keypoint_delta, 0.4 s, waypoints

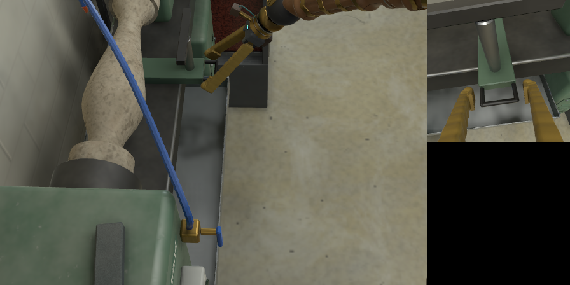R -93 1267 1126, -65 76 4, 7 1 100, 105. Camera 2126, -5 82 56, 100 7 0

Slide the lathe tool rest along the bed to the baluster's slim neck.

R537457499498500468502498537
